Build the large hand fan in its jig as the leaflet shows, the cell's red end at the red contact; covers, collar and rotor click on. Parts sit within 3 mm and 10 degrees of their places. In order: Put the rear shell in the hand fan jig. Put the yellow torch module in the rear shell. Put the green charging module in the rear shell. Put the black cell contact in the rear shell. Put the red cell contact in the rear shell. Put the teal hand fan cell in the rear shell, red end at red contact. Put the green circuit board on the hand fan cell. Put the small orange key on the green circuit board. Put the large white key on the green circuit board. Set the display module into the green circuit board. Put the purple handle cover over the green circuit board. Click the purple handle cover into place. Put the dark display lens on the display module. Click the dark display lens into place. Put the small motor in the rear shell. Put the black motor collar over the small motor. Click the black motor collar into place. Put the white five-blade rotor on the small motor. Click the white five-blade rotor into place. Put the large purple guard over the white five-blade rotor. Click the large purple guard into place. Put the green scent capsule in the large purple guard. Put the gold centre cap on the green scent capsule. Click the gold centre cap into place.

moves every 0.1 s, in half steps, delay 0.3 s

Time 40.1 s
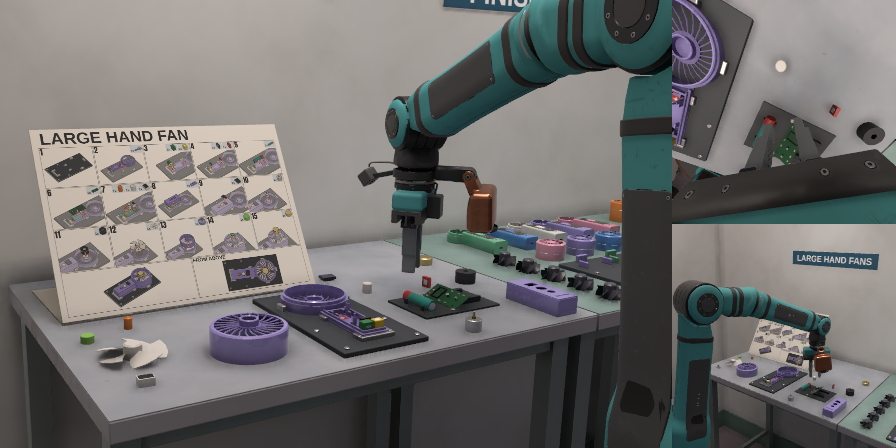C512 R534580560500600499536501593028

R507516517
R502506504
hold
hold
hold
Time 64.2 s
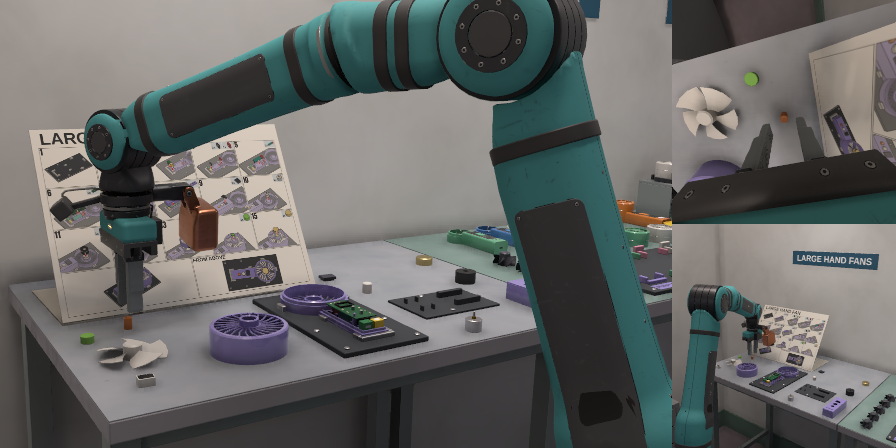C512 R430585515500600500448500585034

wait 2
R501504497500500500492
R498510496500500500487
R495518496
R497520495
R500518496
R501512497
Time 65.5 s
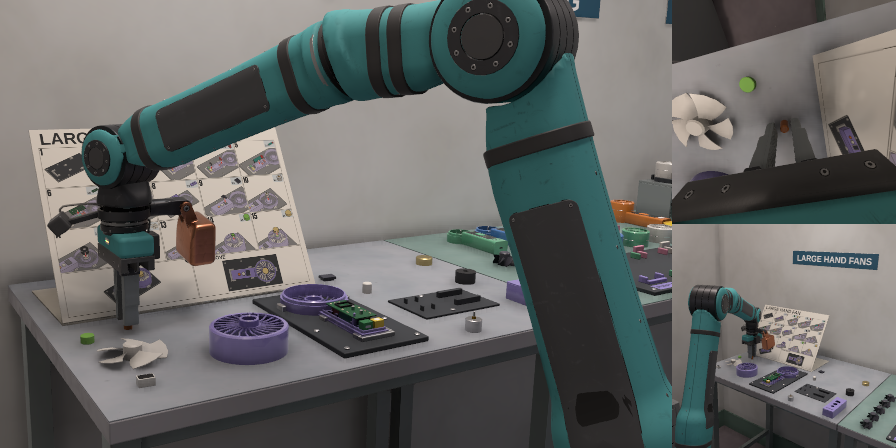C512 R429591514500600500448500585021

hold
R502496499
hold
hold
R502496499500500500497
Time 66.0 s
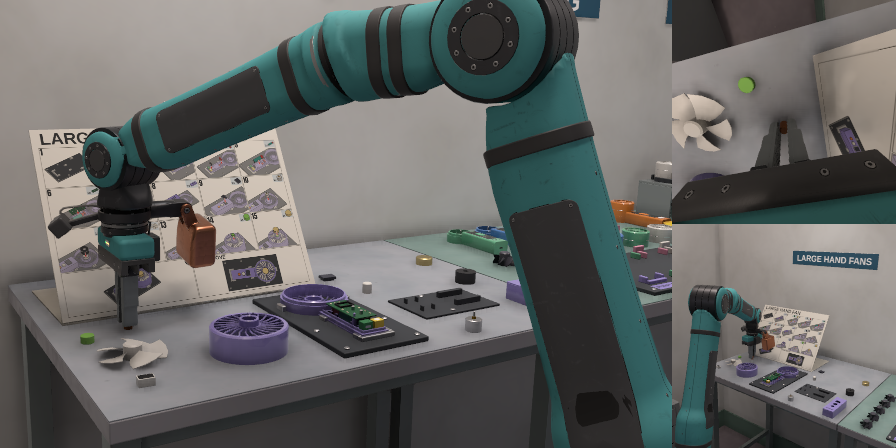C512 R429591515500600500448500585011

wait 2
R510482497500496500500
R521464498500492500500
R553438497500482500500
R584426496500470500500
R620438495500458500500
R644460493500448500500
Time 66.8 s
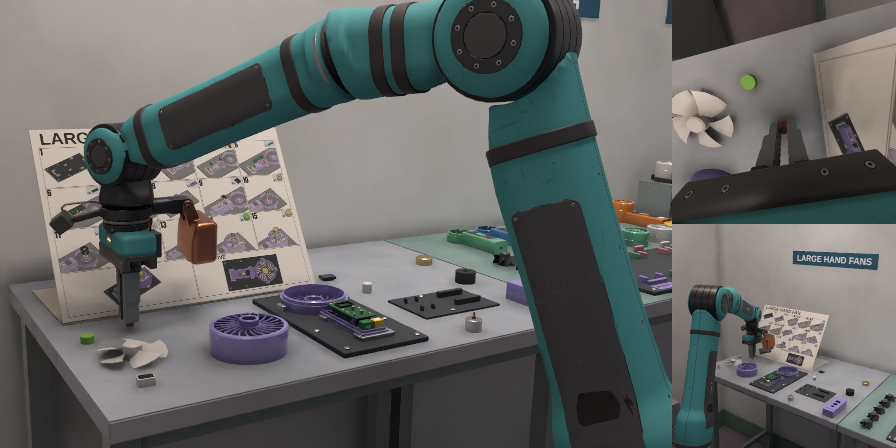C512 R431588514500600500445500584011

R657482493500444500500
R660492494502442499500
R660496494502442499500
R660498494502442499500
R660498494500442500500
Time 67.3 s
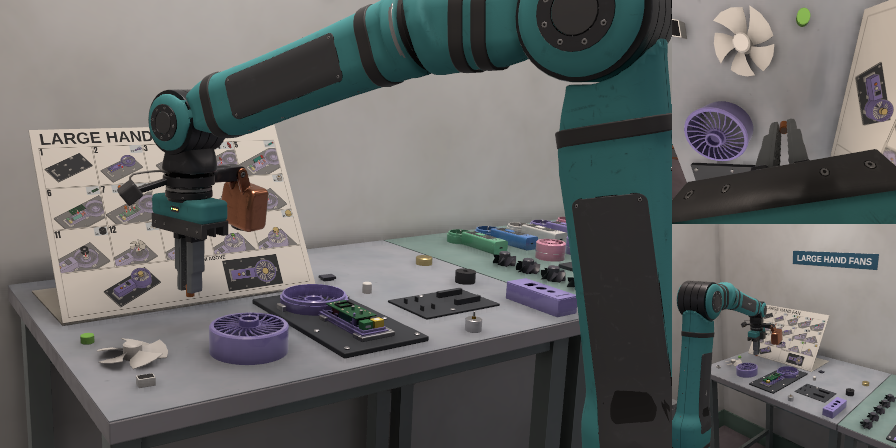C512 R458578514499600499420500560011

R659498492500442500500
R653498493501446497500
R641498493501450497500
R611502495501460497500
R577506495502472499500
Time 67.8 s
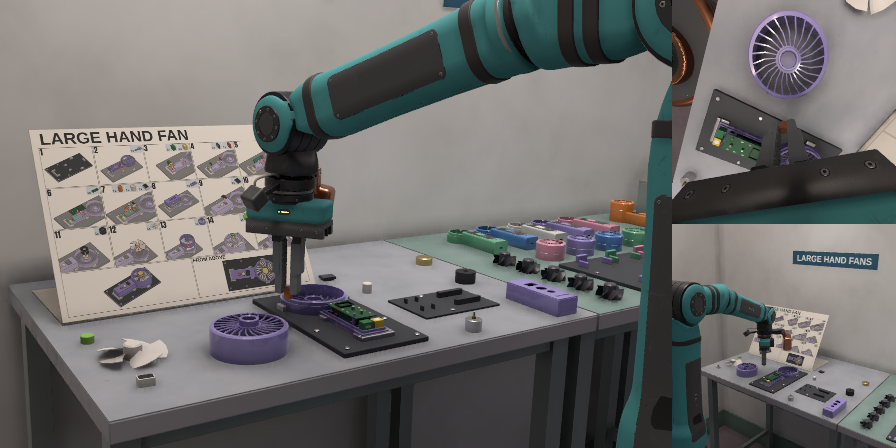C512 R492578513499600499402499521011

R540510499
R518510500
hold
hold
R501498497500500500500
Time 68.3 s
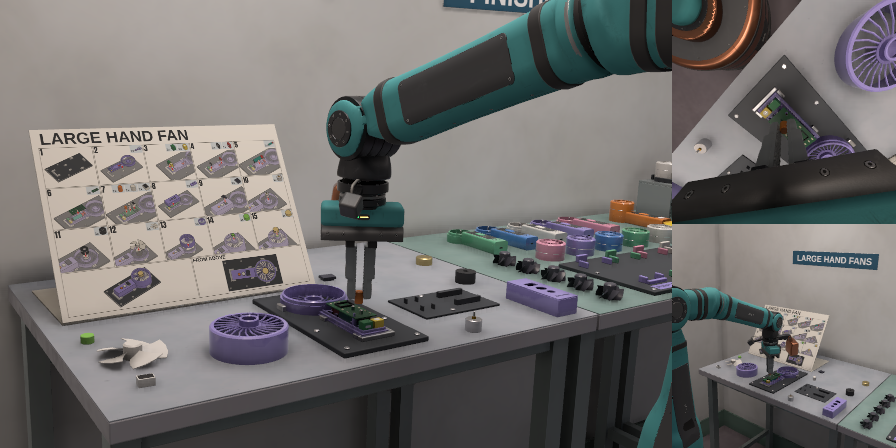C512 R511579512499600500400499498011

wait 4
R501500497
hold
R501502497
R501504497
R499506498
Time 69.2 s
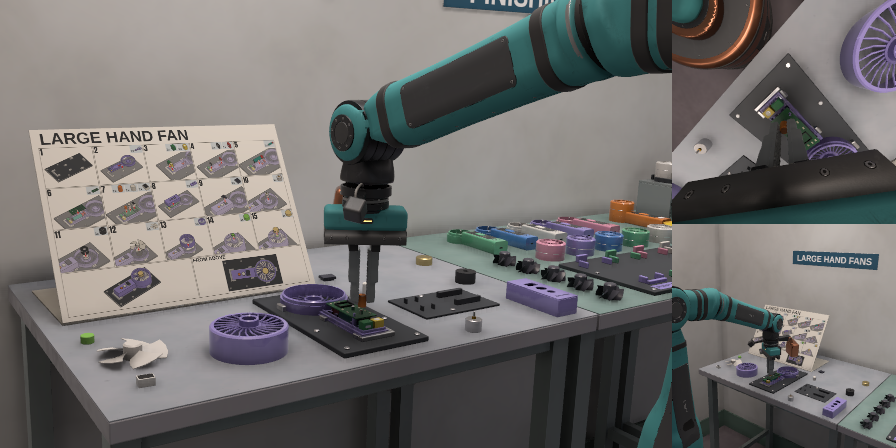C512 R511580512500600500400500497011

R499508498
R502508499
R502508499
hold
hold
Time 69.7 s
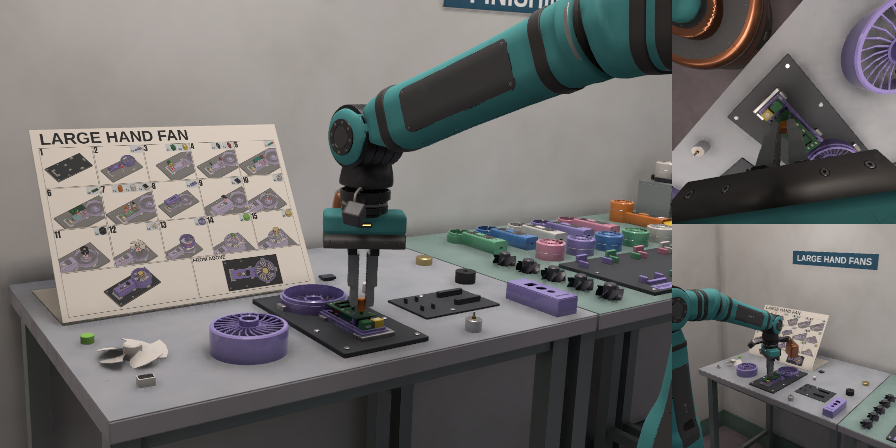C512 R511582512500600500400500497011

hold
hold
R502498499500500500506
hold
hold
hold
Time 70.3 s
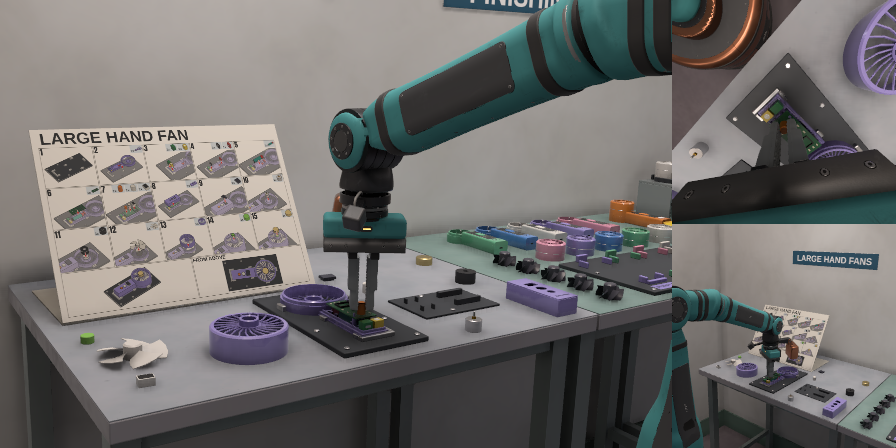C512 R511583512500600500400500497011

R501490497
R500476500
R502470517500496500504
R505474543500492500500
R509486581500488500507
R511494619500484500500
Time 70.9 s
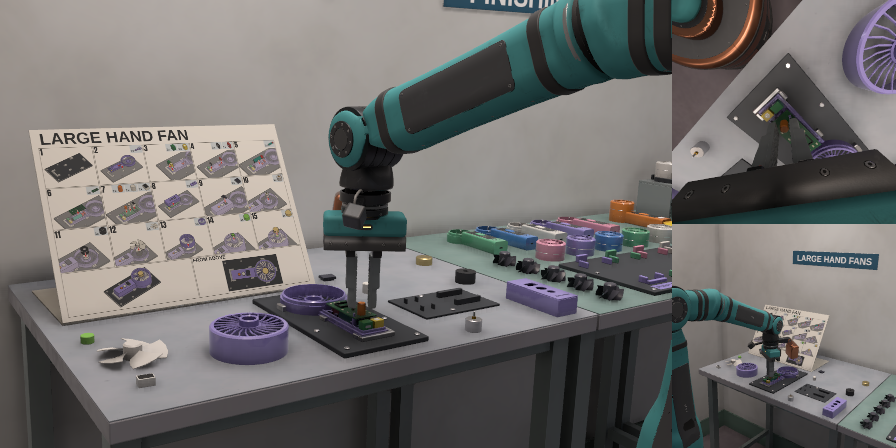C512 R511582512500600500400500497017

R515496646500480500506
R518498661500478500500
R518502661502478499504
R516508657502478499500
R514520633502480499500
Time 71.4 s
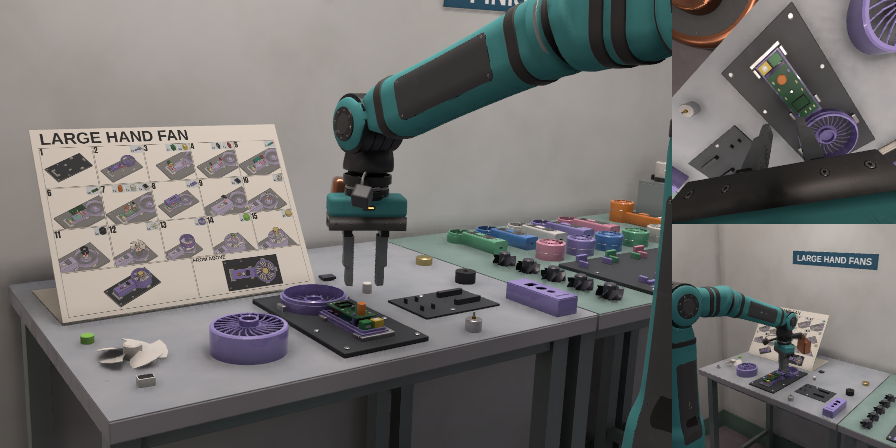C512 R513579531500600499401500488034

R511532601503486501500
R508534562503492501500
R504524529
R502512508
R500504500
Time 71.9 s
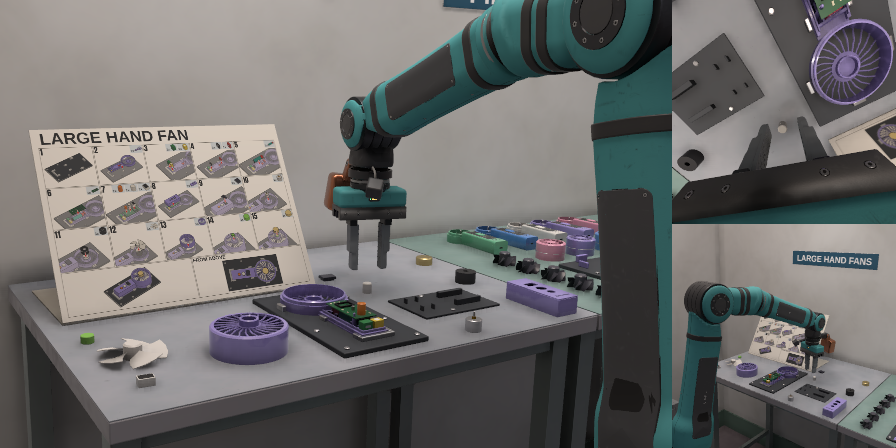C512 R516583563500600499404500473038

hold
hold
hold
hold
hold
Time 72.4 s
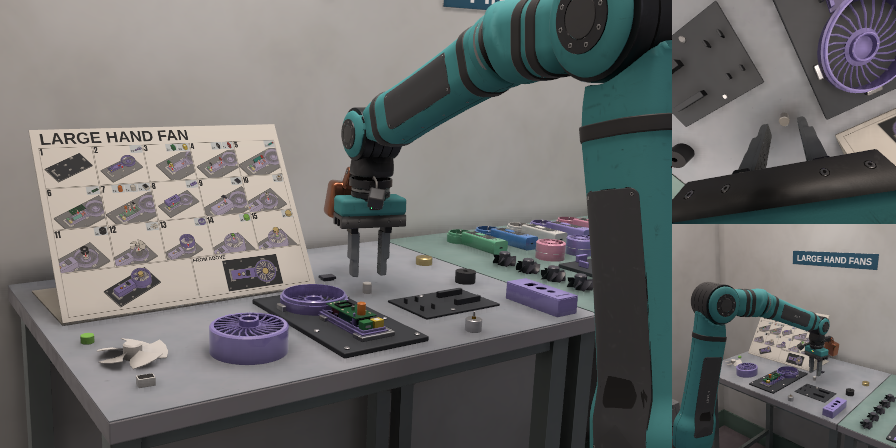C512 R516586566500600500404500472038

hold
R501504497500498500492
R503510496500498500487
R503518496
R501522497
R502520499
R500514500
R502506499
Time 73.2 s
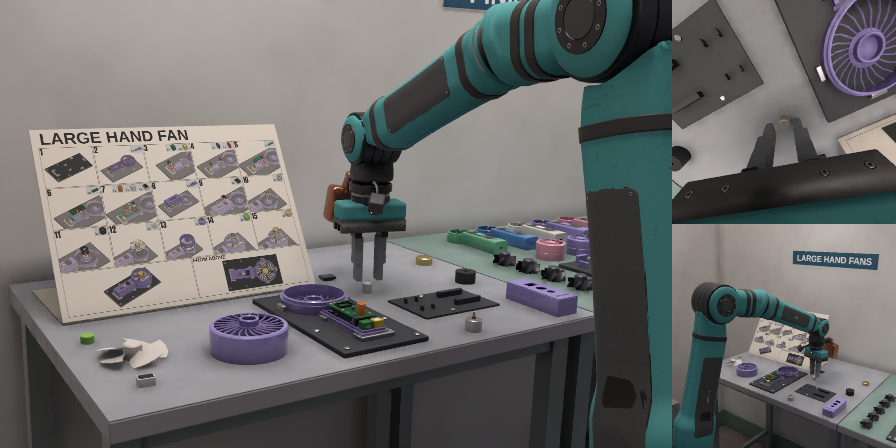C512 R516589565500600500404500471025

R501502497
hold
R502498499500500500486
R502498499
hold
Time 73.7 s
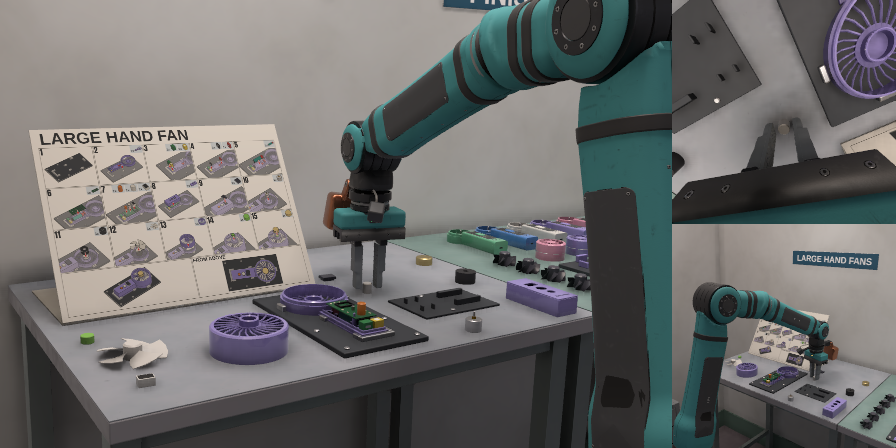C512 R516591565500600500404500471025

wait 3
R501484493
R500468482
R494442455
R491428428
R485436395
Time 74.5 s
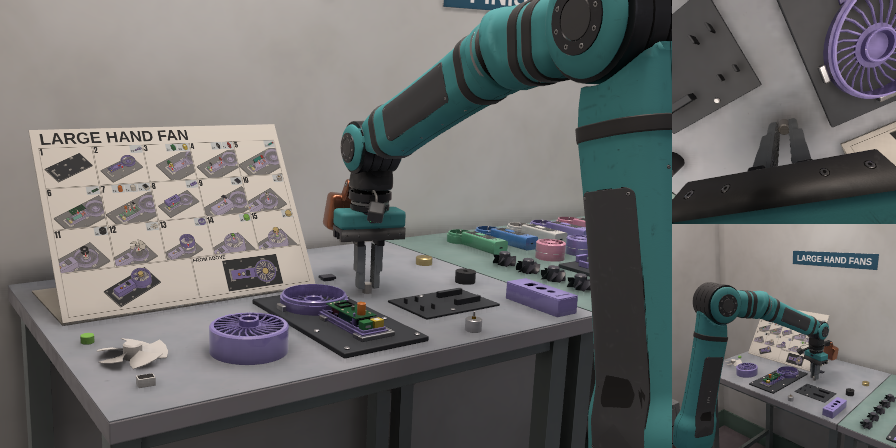C512 R516590565500600500404500471015

R481456372
R479478359
R479490355
R481496363
R482498373
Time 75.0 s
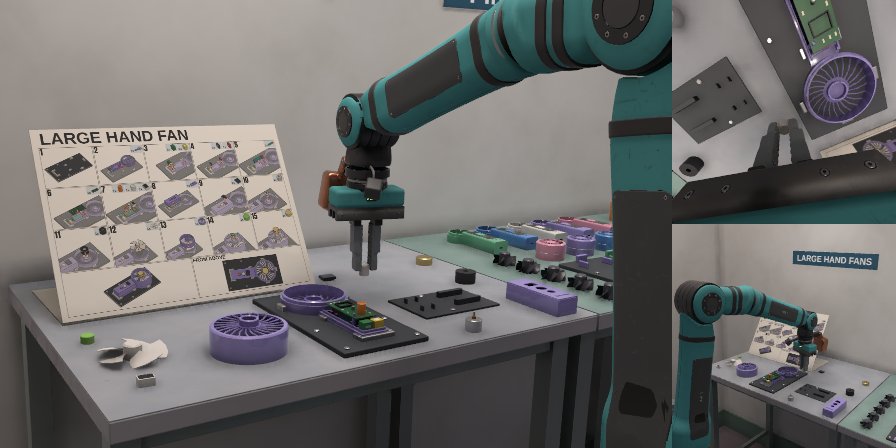C512 R513579549500600501404500471015

R488504402
R491510432
R497512465
R499510485
R500504496
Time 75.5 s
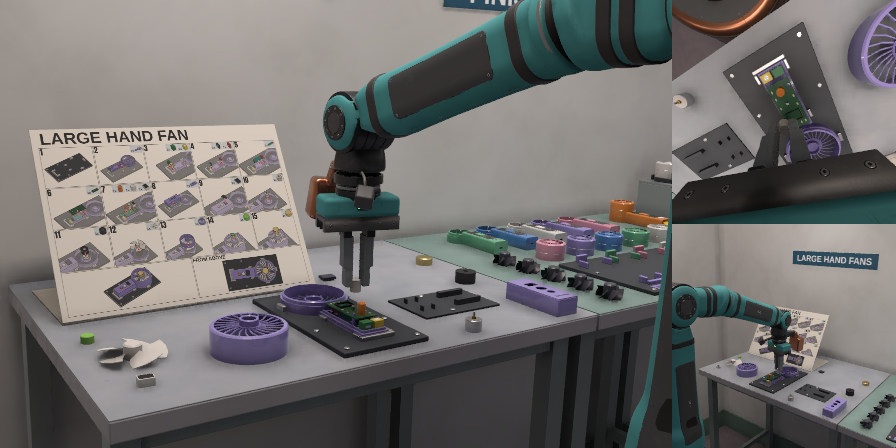C512 R509578521500600501404500471015

R501502497
hold
hold
hold
hold
